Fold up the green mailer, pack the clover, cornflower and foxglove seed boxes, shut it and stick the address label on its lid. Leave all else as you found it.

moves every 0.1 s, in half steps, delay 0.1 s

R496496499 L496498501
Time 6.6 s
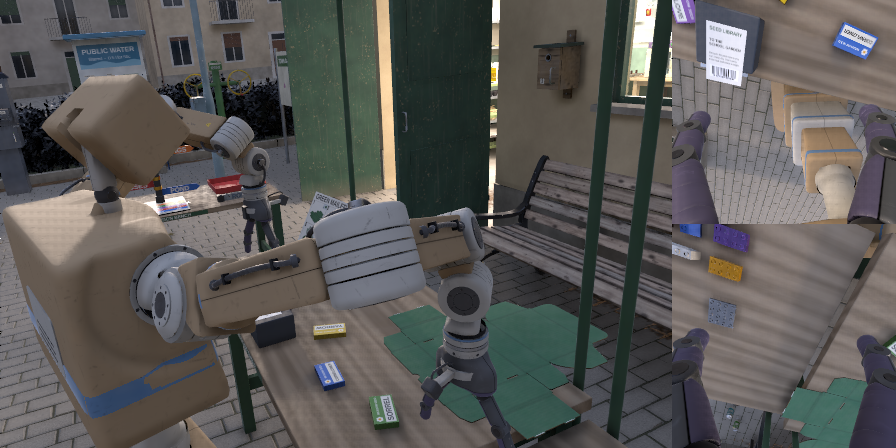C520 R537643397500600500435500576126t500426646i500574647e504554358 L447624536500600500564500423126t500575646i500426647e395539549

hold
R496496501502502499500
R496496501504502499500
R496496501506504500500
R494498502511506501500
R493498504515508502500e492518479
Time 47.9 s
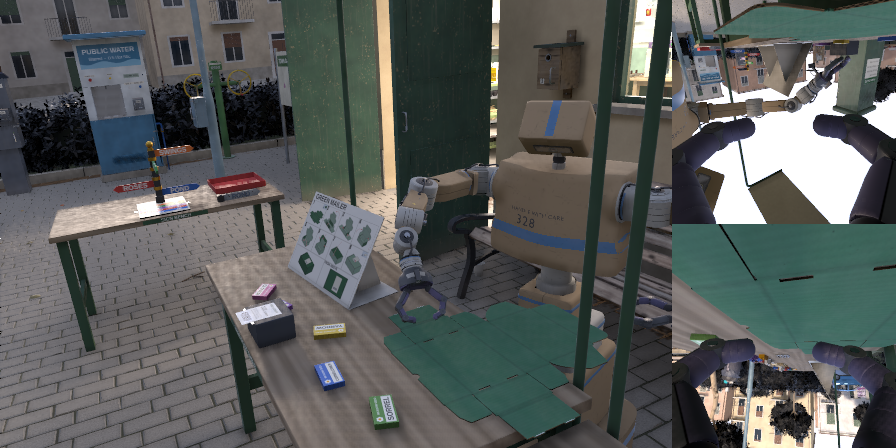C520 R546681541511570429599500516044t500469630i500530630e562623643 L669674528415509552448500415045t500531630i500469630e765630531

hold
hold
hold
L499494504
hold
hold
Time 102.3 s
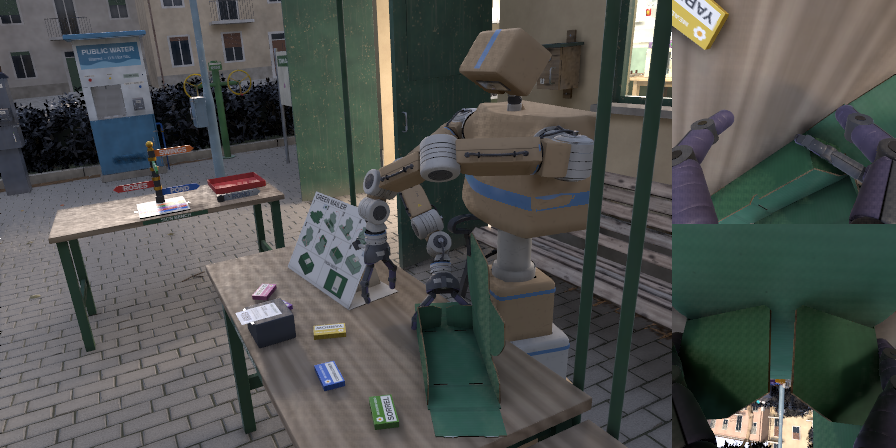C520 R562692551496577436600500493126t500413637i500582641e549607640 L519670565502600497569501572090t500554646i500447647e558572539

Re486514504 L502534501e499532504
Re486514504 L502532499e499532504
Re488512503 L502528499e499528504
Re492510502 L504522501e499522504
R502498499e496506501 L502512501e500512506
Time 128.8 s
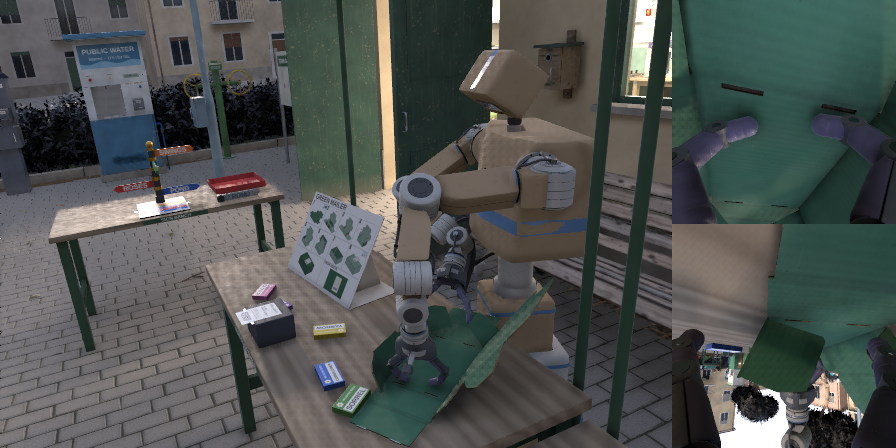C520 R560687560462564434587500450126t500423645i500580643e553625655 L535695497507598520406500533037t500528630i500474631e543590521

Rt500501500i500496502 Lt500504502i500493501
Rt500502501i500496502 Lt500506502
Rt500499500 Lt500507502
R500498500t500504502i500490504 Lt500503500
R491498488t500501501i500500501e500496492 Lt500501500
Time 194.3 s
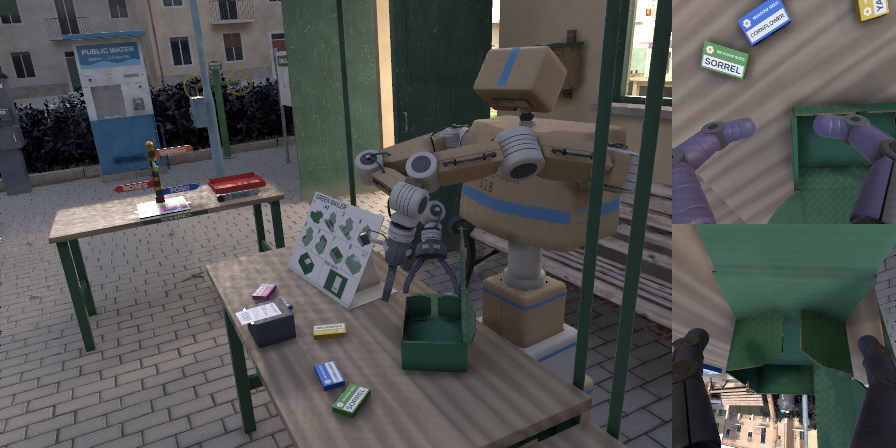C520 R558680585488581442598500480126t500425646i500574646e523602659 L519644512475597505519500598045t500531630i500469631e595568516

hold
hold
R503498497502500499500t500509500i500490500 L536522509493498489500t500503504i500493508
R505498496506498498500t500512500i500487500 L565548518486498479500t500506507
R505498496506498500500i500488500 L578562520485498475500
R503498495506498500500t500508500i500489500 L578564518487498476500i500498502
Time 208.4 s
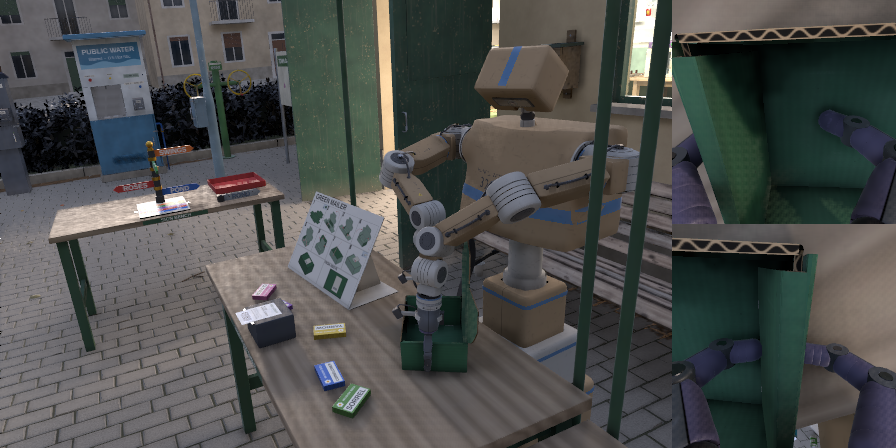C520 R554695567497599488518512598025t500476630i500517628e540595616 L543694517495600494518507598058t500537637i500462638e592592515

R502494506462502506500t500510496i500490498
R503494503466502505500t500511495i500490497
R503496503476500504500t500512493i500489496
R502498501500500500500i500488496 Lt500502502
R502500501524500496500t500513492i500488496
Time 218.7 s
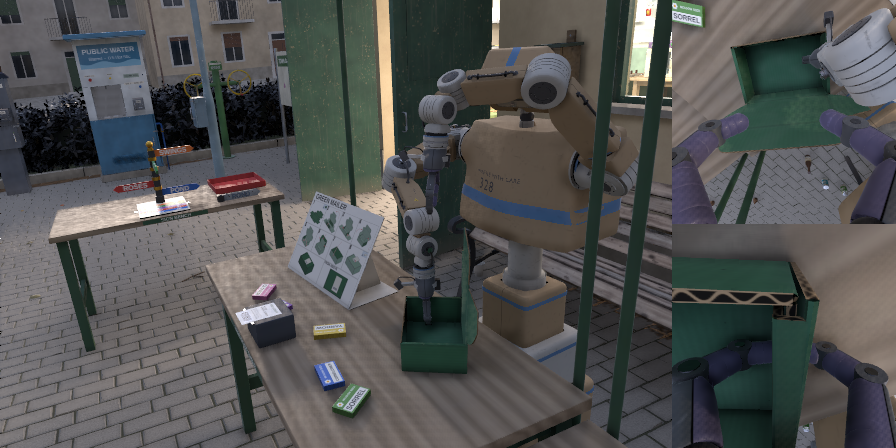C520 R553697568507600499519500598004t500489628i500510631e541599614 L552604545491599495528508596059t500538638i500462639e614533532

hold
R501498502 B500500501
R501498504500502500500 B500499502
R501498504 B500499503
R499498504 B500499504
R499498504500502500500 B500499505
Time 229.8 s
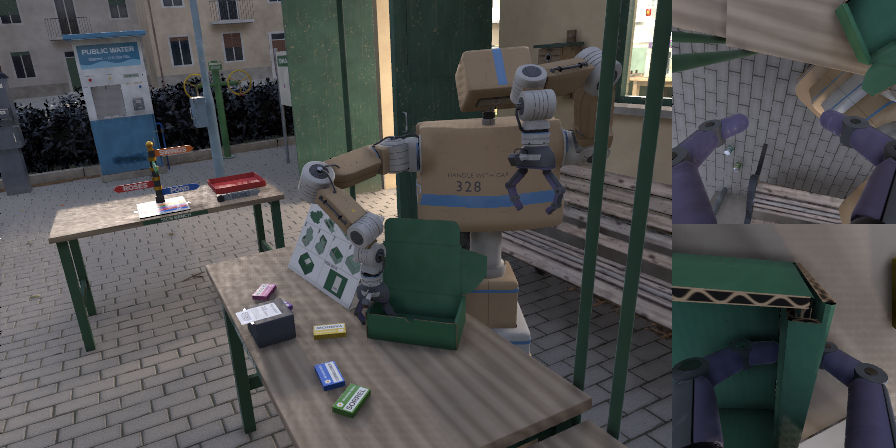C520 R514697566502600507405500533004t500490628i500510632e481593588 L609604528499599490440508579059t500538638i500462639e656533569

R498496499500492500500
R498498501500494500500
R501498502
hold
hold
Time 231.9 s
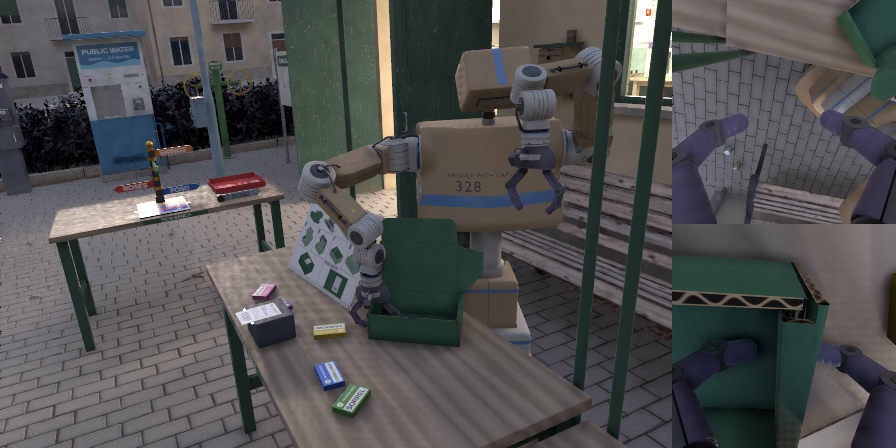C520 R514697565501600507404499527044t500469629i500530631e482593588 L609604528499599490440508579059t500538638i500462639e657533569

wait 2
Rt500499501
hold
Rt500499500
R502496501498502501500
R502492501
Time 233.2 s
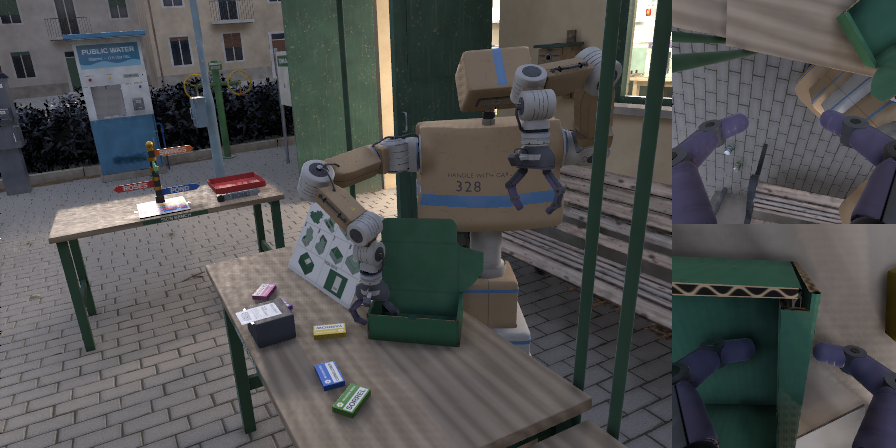C520 R514695565502600506404500528045t500469630i500531631e481592588 L609604528499599490440508579059t500538638i500462639e657533569

R502410499499500496500
R500390494497500497500
R498392484495500497500
R493398467491500498500e495446518
R492414456489500499500e501454510
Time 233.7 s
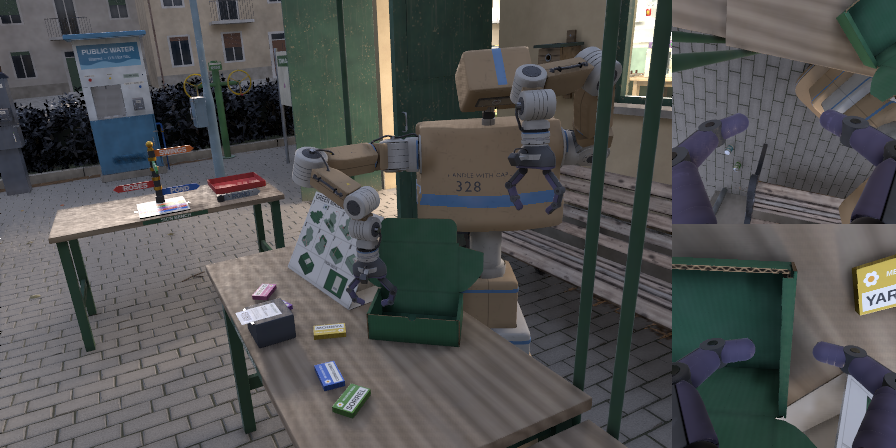C520 R514676563505600503404503528045t500469630i500531631e477582594 L609604528499599490440508579059t500538638i500462639e657533569

R495446468492500500500
R499476488
R502494499
hold
hold
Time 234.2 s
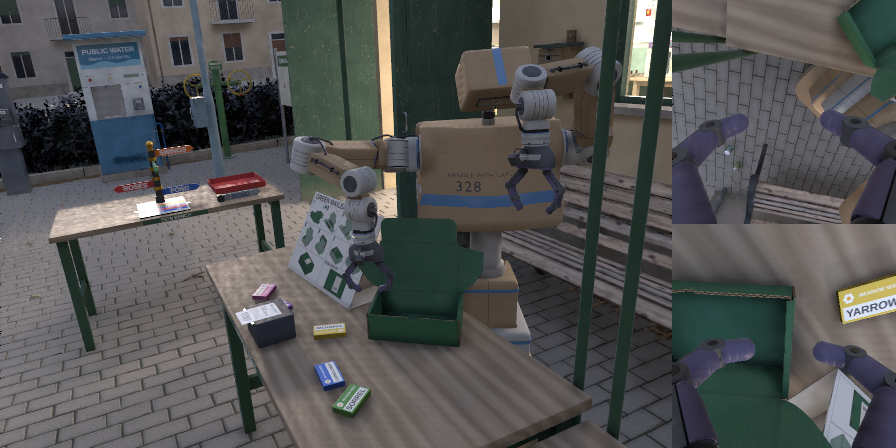C520 R512664557505600498404505528045t500469630i500531631e477575596 L609604528499599490440508579059t500538638i500462639e657533569

Rt500495505i500505505
Rt500482514i500518514
Rt500467516i500533516
Rt500467510i500536510
Rt500477503
Rt500487499i500512499
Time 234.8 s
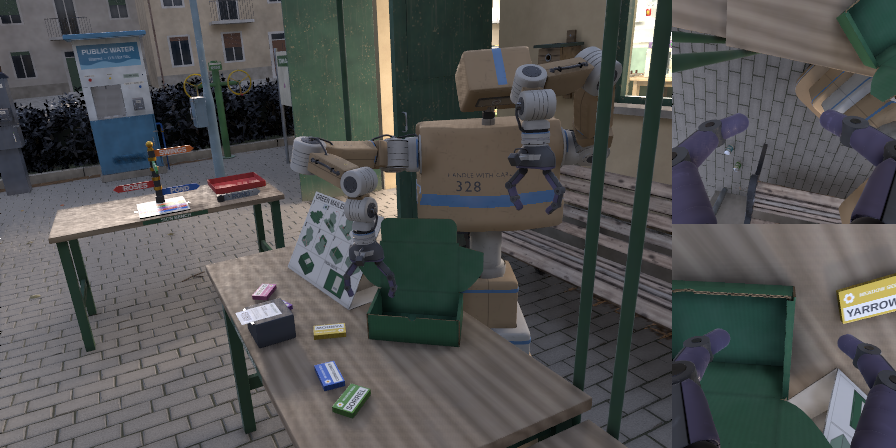C520 R512664557505600498404505528107t500438647i500562647e477575596 L609604528499599490440508579059t500538638i500462639e657533569

hold
Ri500501500
R501496496498502501500t500505500i500493500
R495496460487504506500t500513500i500487500
R489496422475508513500i500488500
R486498404467510517500t500510500i500489500
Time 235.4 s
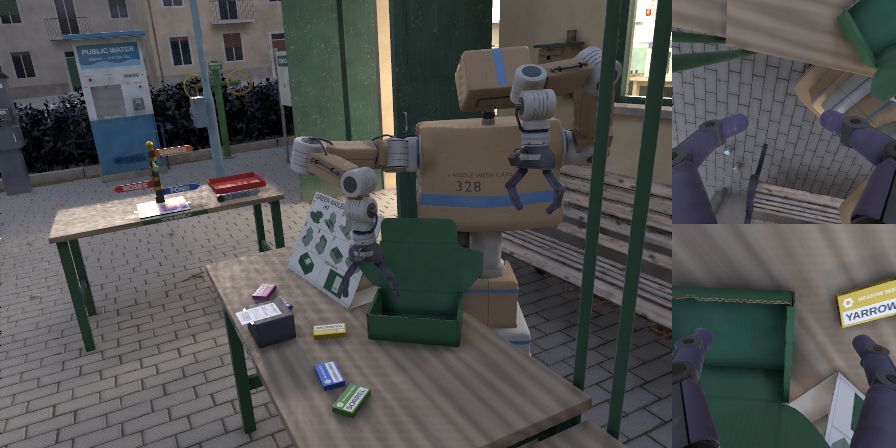C520 R512664553504600494405505529119t500431647i500567647e478575595 L609604528499599490440508579059t500538638i500462639e657533569

R485498398465510518500t500506500i500495500
R483496399465510518500t500505500i500495500
R483496399464510518500t500505500i500495500e527506464
R485498400463510516500t500497500
R485498398463510516500t500504501i500486501
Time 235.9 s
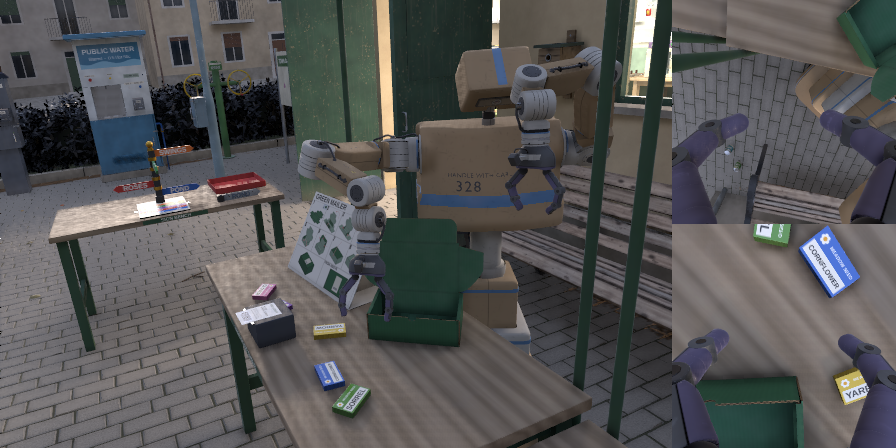C520 R507665529489595470407501536097t500443646i500557647e484577586 L609604528499599490440508579059t500538638i500462639e657533569

R485496398465510518500t500502500i500499500
R483500399465510518500t500502500i500497500
R484514403465510518500t500501499i500505499
R485532415471508514500
R486560440482504509500
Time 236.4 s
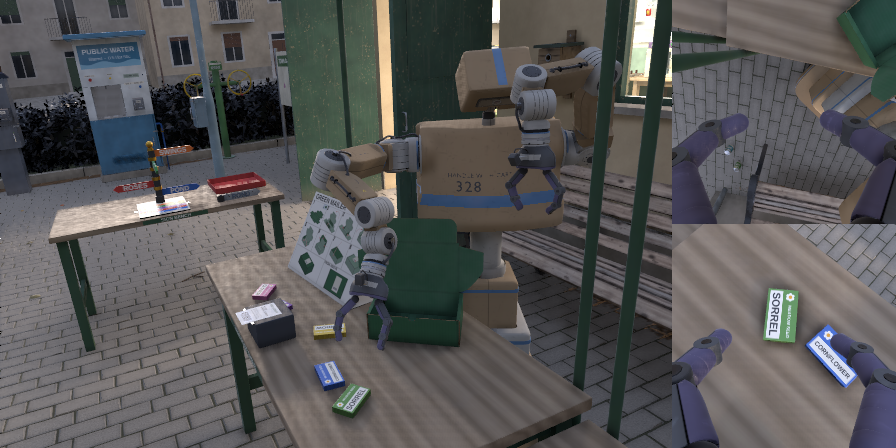C520 R501666498470577443411500546088t500446647i500550647e493584576 L609604528499599490440508579059t500538638i500462639e656533569

R488578464
R494556485494500502500
hold
hold
hold
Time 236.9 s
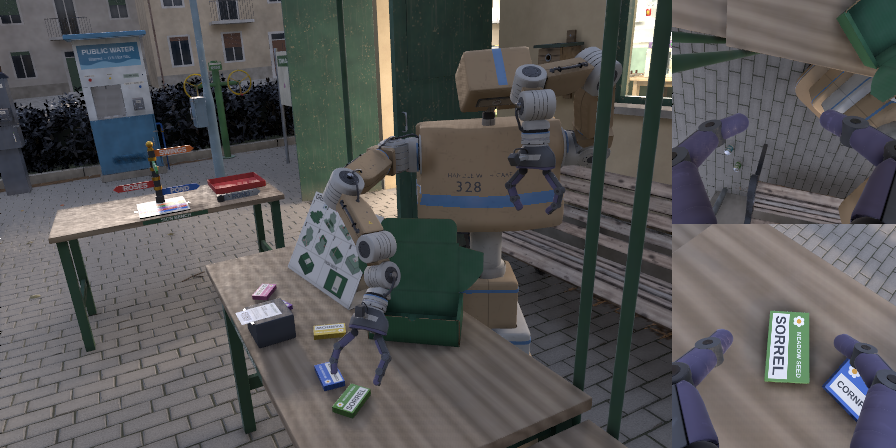C520 R499680489466570438412500548089t500447646i500552646e499595571 L608604528499599490440508579059t500538638i500462639e656533569

R496524501500502500500t500507500i500493500
R491550498t500513500i500487500
R491554496500502500500i500487500
R493544498t500507500i500488500
R498532499t500503500i500488500
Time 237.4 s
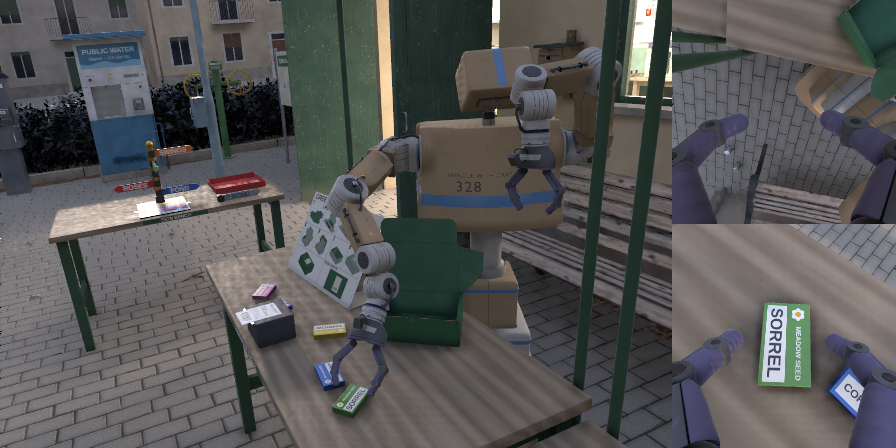C520 R497688488465571438413500549068t500457646i500542646e502601571 L609604528499599490440508579059t500538638i500462639e656533569

R499522498498502501500t500503500i500488500
Rt500511500i500488500
R502500501500500500500t500512500i500495500
Rt500505500i500499500
Rt500501499i500492498
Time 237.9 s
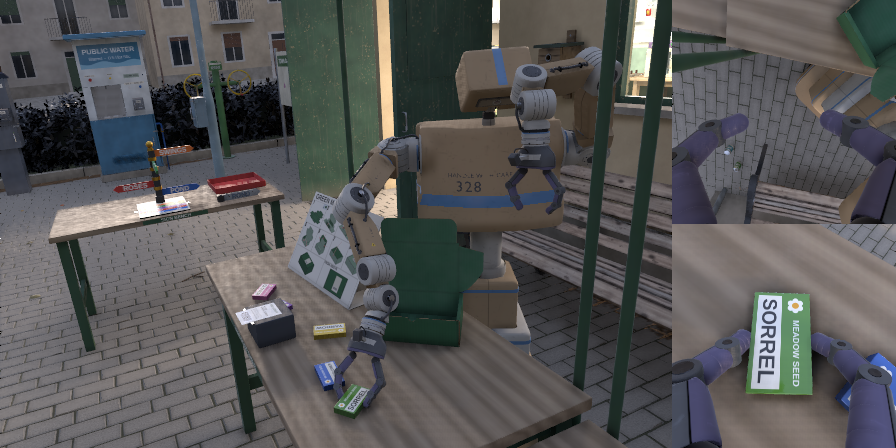C520 R496694487465570438413500550048t500465647i500530647e505606570 L609604528499599490440508579059t500538638i500462639e656533569

Rt500504498i500485496
Rt500508498i500482495
Rt500510498i500485496
R502496501t500511498
hold
hold
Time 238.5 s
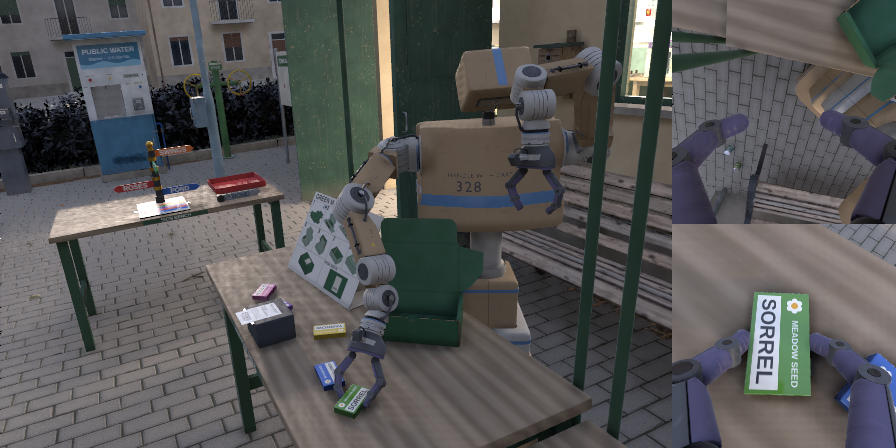C520 R496694487465570438413500550046t500464646i500527646e505606570 L609604528499599490440508579059t500538638i500462639e656533569

hold
R504474507
R509456510500496500500
R521458501500482500500
R530476488500468500500e482490509
R535488478500458500500
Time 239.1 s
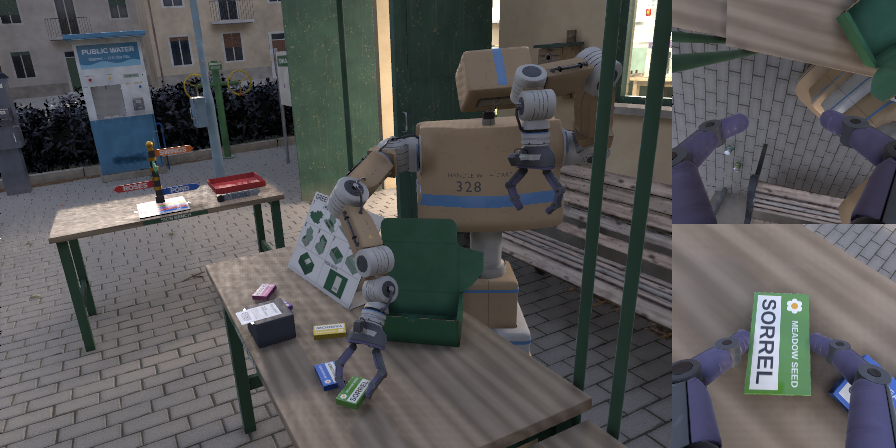C520 R498688488468571437411500545046t500464646i500527646e501601571 L609604528499599490440508579059t500538638i500462639e656533569

R539494475500454500500
R539494475498454501500
R539496475498454501500
R534498478500460500500
R528504482500468500500
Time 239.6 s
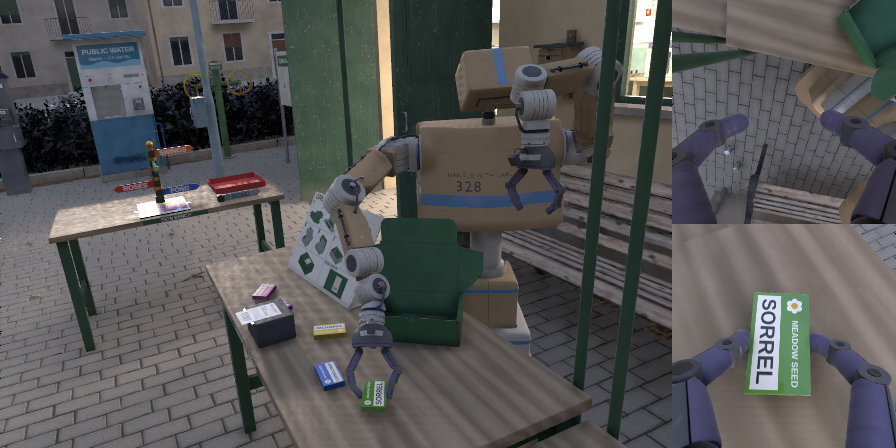C520 R508687481495570429400500507046t500464646i500527646e500600572 L609604528499599490440508579059t500538638i500462639e657533569

R518512489500482500500
R509520494
R503522495
R501522498
R504510499
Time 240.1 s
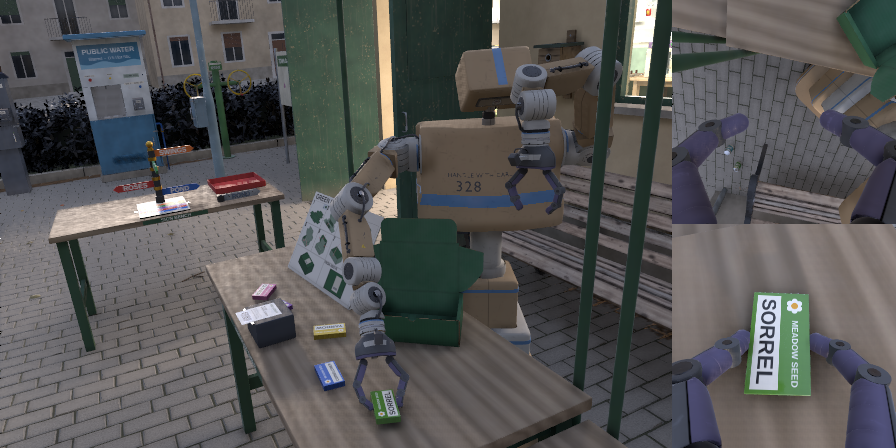C520 R512692477506571430400500492046t500464646i500527646e505606570 L609604528499599490440508579059t500538638i500462639e657533569

hold
hold
R501496504
hold
hold
R501494504
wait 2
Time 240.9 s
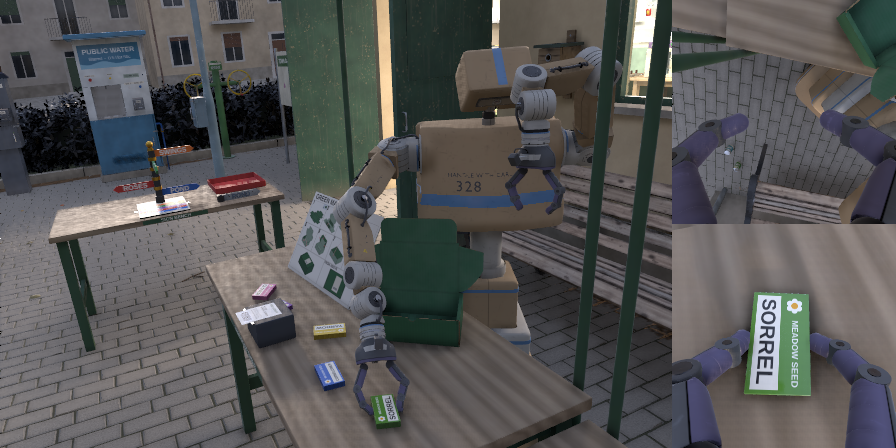C520 R512694477505571429400500492046t500464646i500527646e506608570 L609604528499599490440508579059t500538638i500462639e657533569

hold
Rt500505499i500493499
Rt500499500i500499500
Rt500498500i500502500
Rt500496500i500504500
Rt500490500i500514500
Rt500480500i500524500
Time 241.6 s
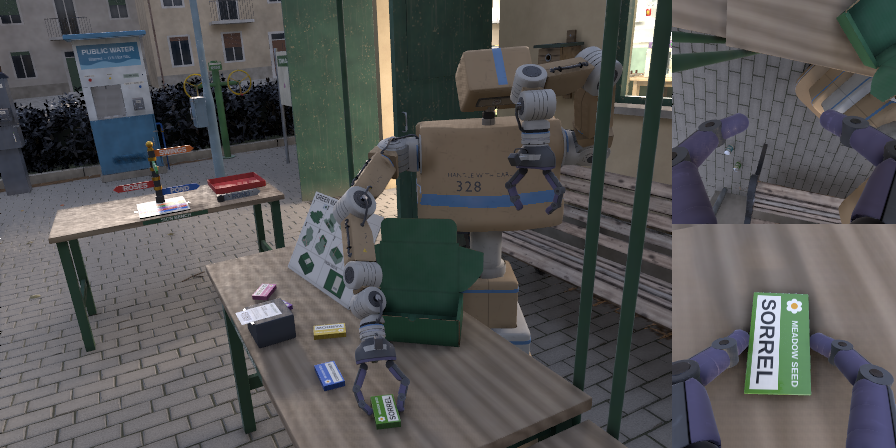C520 R512694477505571429400500492053t500461646i500531646e506608570 L609604528499599490440508579059t500538638i500462639e657533569

Rt500487500i500520500
hold
hold
hold
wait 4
R502488506
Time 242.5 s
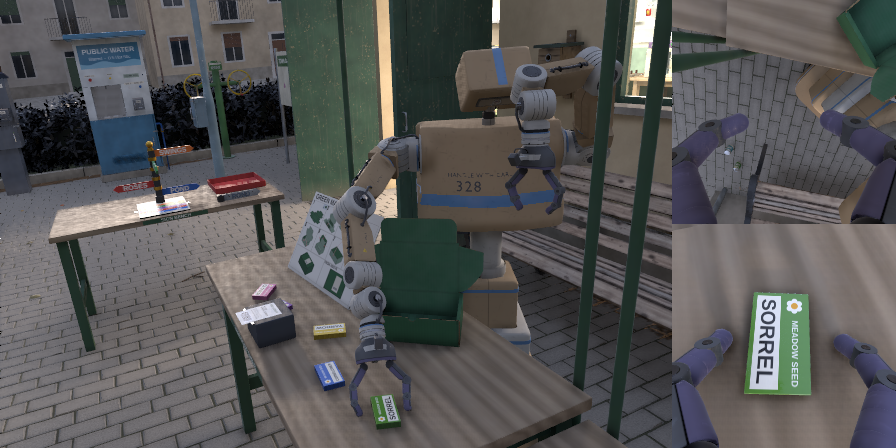C520 R512694477505571429400500492089t500446646i500552646e506608570 L609604528499599490440508579059t500538638i500462639e657533569

R503474510
R499452513
R499434519
R485428535506496500500
R461440556519490503500
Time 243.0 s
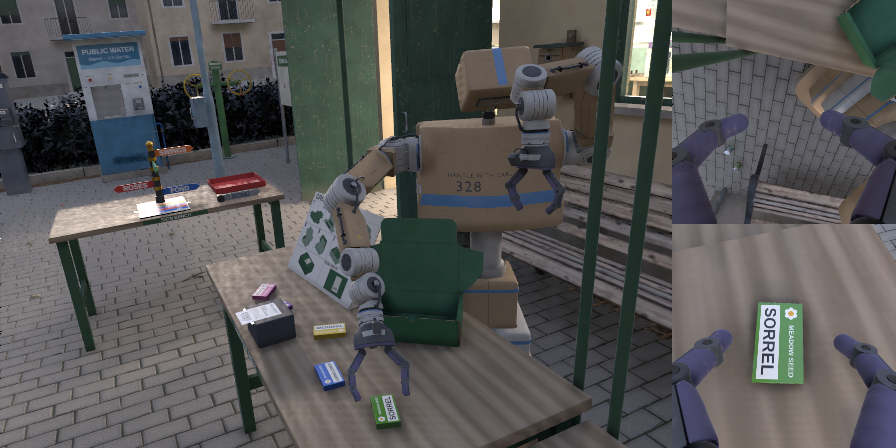C520 R512685479505570429400500492089t500446646i500552646e500600572 L609604528499599490440508579059t500538638i500462639e657533569

R442460570533486506500e460446528
R432476577539486508500
R427484582541484507500
R423486583543484507500
R424496579541484507500
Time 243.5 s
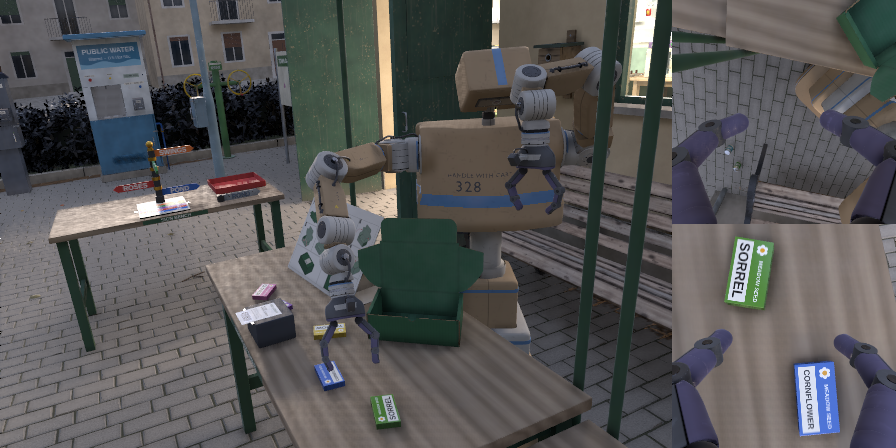C520 R497677496508586450402498481090t500446646i500552646e489585579 L609604528499599490440508579059t500538638i500462639e657533569

R436510569538486508500
R455514549529490507500
R478506527
R496498509504498501500
hold
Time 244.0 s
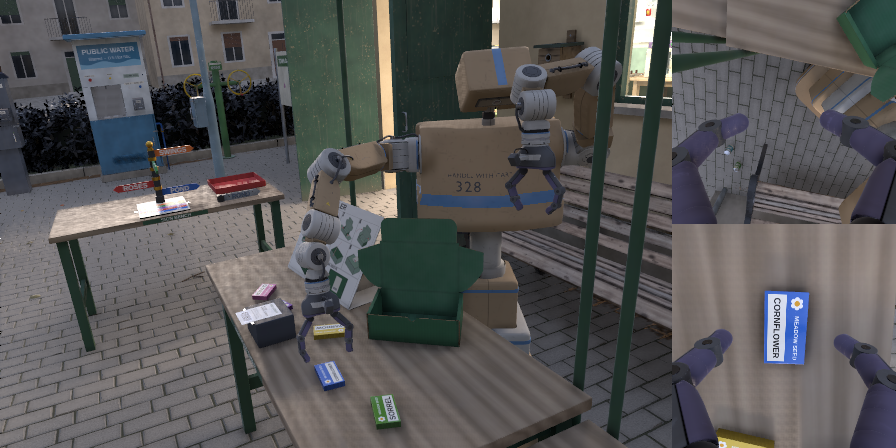C520 R483679511508597476404500471090t500446646i500552646e491583578 L609604528499599490440508579059t500538638i500462639e657533569

hold
R501524502t500514500i500488500
R501550502501500502500
R501556502i500488500
R500546500i500488500
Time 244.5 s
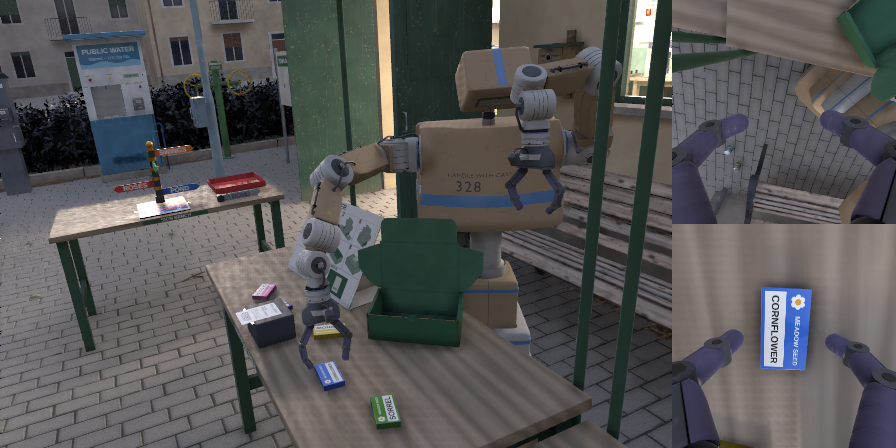C520 R482686511507597477405500470068t500458646i500543646e492587576 L609604528499599490440508579059t500538638i500462639e657533569

R502534501t500502500i500488500
R504524501t500505500i500488500
R503512503t500511500i500489500
Rt500512500i500495500
Rt500501500i500498500
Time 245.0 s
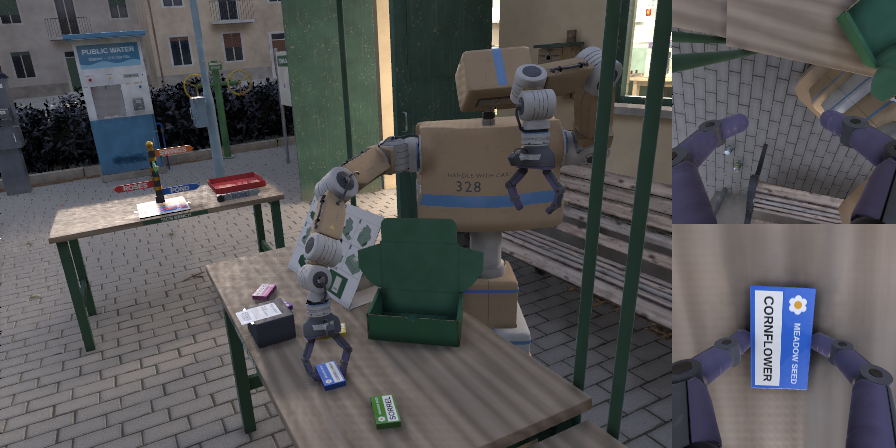C520 R482693511507597477405500470048t500465646i500530647e495595574 L609604528499599490440508579059t500538638i500462639e657533569

Rt500502499i500491498
Rt500505498i500485496
Rt500509498i500483496
R503498503t500510498i500485496
Rt500511498i500485496
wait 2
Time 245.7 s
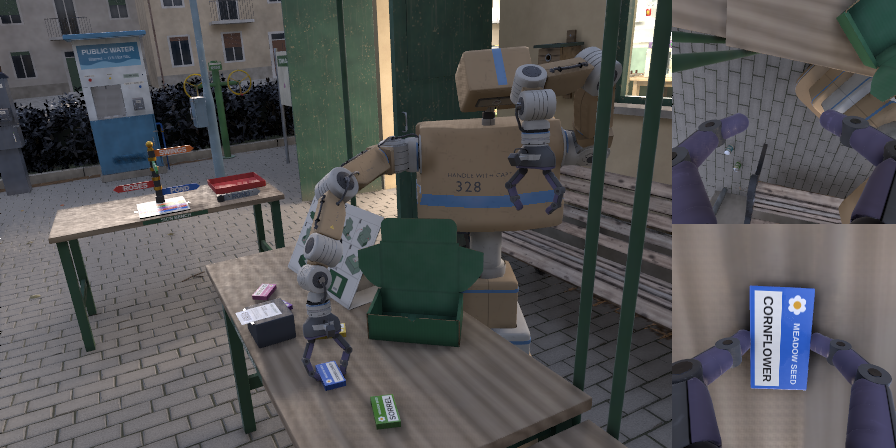C520 R482693511507597477405500470047t500465646i500528646e495595574 L609604528499599490440508579059t500538638i500462639e657533569

R502468506
R500436508
R501406510
R504390515
R519392526502496499500
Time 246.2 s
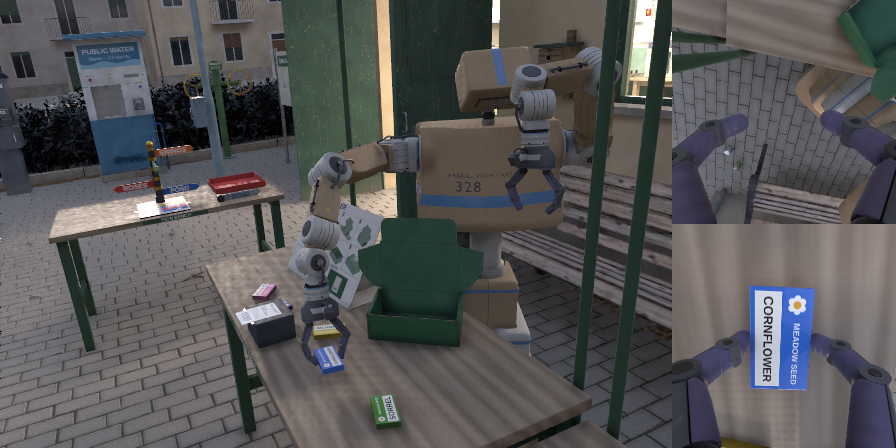C520 R482680512507597476405500470046t500465646i500528646e492585577 L609604528499599490440508579059t500538638i500462639e657533569

R538404539502490499500e474436540
R563438555502484499500e467462546
R584468566502480499500e468482544
R594486570502478499500e473498536
R596490571502478499500e479502529
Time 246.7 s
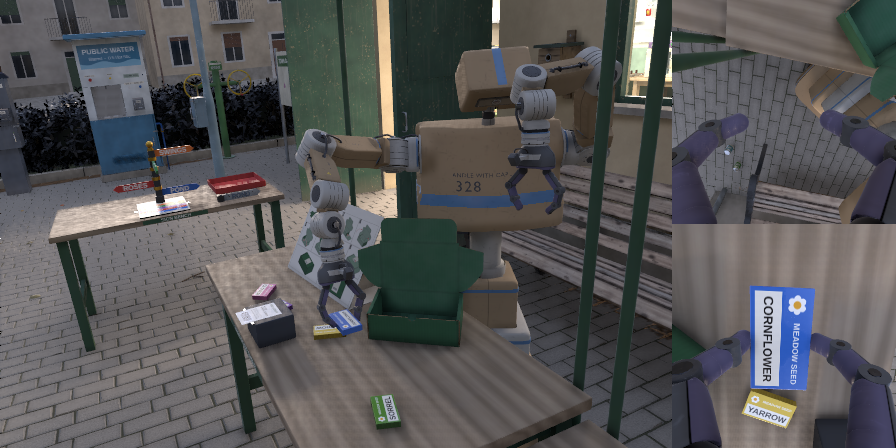C520 R496664524510597478409499459046t500465646i500528646e483571589 L609604528499599490440508580059t500538638i500462639e657533569

R594492570500478500500
R594494570500478500500
R594492570502476499500
R593494568502476499500
R593496568502478499500
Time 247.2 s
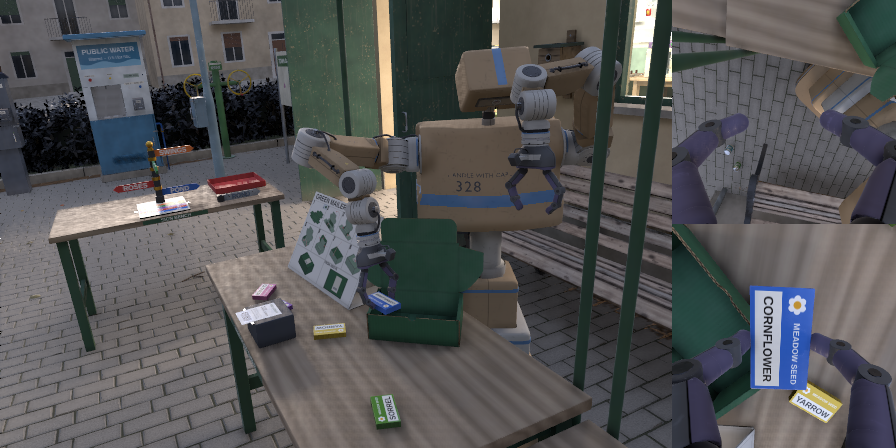C520 R520662542513597479419498441046t500465646i500528646e480570594 L609604528499599490440508579059t500538638i500462639e657533569

R594504572501480498500
R588526565501486498500
R578544558502492499500
R549532534502496499500
R520510513
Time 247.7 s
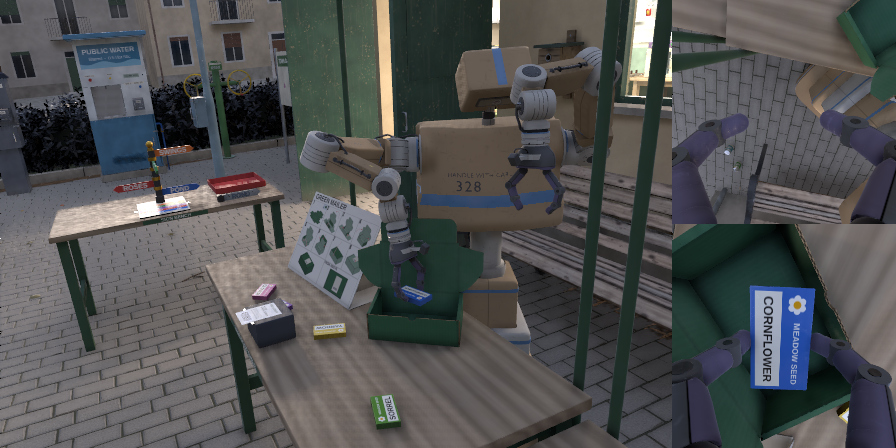C520 R541669558516597482427499431046t500465646i500528646e486571585 L609604528499599490440508579059t500538638i500462639e656533569

hold
hold
hold
hold
R504498499
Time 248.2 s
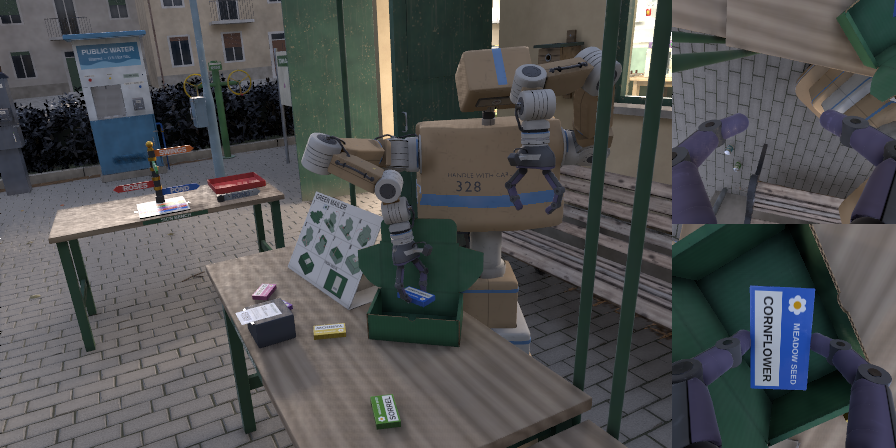C520 R542669559516597483428500431046t500465646i500528646e487572584 L609604528499599490440508579059t500538638i500462639e656533569

hold
R502498499
hold
hold
hold
R503536503
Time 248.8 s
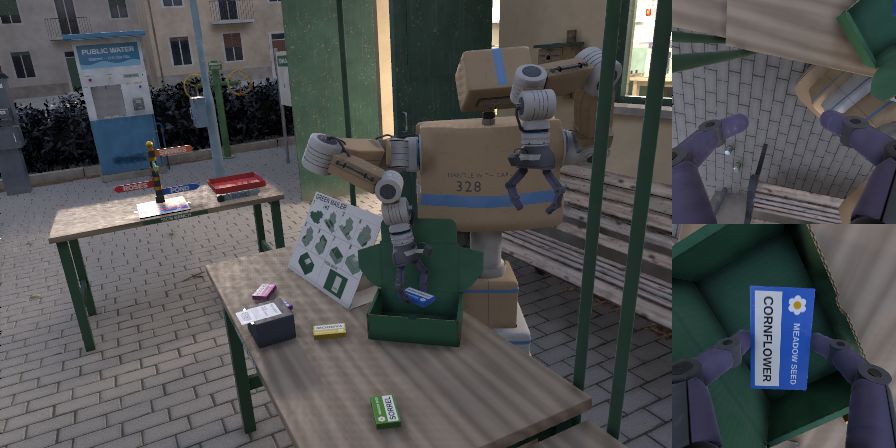C520 R542669558516597483428500431046t500465646i500528646e487573583 L609604528499599490440508579059t500538638i500462639e656533569

R503574503e498572486
R504596505499500498500e497586488
R504588505
R501564504
R501538504
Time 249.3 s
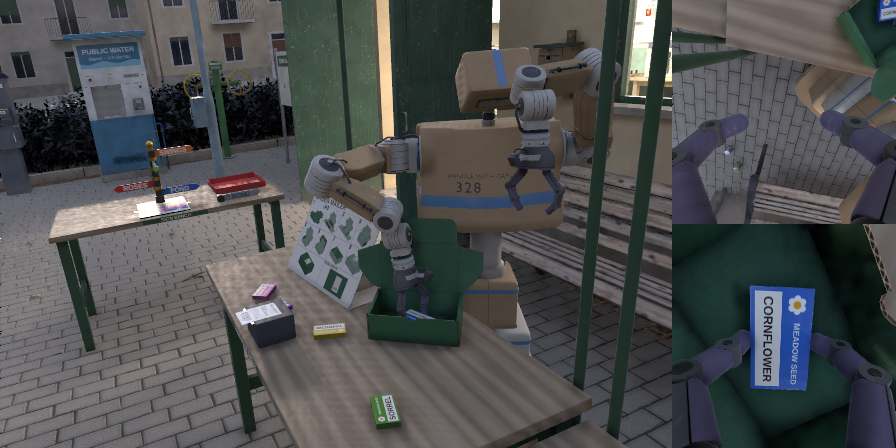C520 R543687559517597483428501431046t500465646i500528646e487587581 L608604528499599490440508580059t500538638i500462639e656533570

R502516501
R502504501
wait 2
Rt500505499i500493499
Rt500501500i500500501
Rt500498500i500502500
Rt500496500i500505500
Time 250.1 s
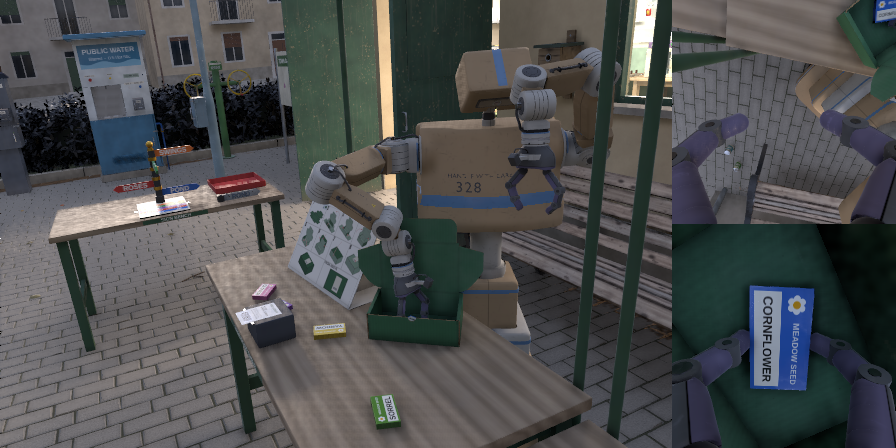C520 R543692559517597482428500431048t500464646i500528646e488592581 L609604528499599490440508579059t500538638i500462639e656533570

Rt500490500i500514500
Rt500478500i500528500
Rt500477499i500531499
Rt500488499i500529498
Rt500502500i500520497
